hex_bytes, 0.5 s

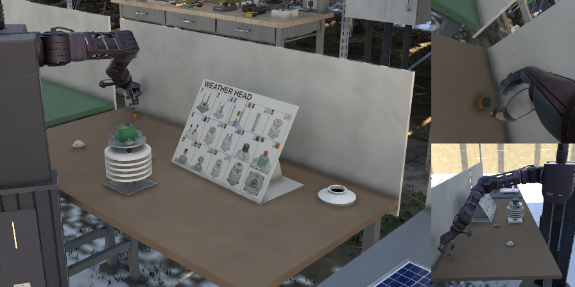R -341 733 2331, 26 96 0, 12 -4 99, 33, tips 12 17 105, 20 63 106, 6 62 105, -8 33 56, -18 33 49. Base. Camera 791, 0 36 93, 100 1 0

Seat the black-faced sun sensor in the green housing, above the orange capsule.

8447F38FB7FF8027F5956800800800800800800800800800800800800800800800800800800
